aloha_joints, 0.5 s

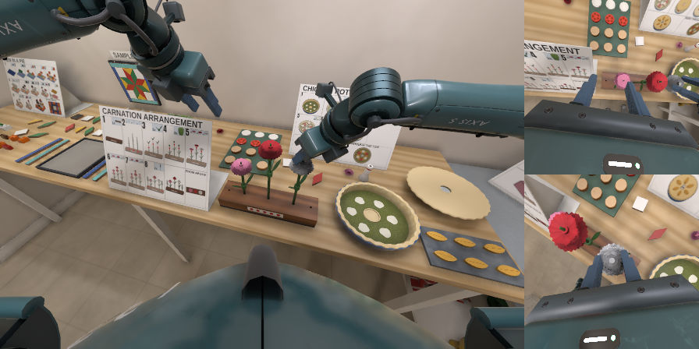R joints 103 47 -94 125 -103 69 51, 447 -103 248, 43 25 -87, 50 -86 0, 33. L joints 114 45 -89 110 -89 79 46, 488 127 355, 46 -19 -87, -38 -93 0, 51. Torso joints 453. Base. Head 0 46. Camera 110 0 532, 70 0 -72, 0 -100 0
[1.982, 0.778, -1.548, 1.927, -1.557, 1.384, 0.800, 0.46, 1.794, 0.824, -1.642, 2.173, -1.794, 1.213, 0.889, 0.30, 0.453, 0.000, 0.000, 0.000, 0.001, 0.801]

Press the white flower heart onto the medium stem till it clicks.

[1.981, 0.778, -1.549, 1.929, -1.558, 1.383, 0.801, 0.46, 1.781, 0.829, -1.649, 2.179, -1.813, 1.205, 0.892, 0.47, 0.454, 0.000, 0.000, 0.000, 0.001, 0.801]
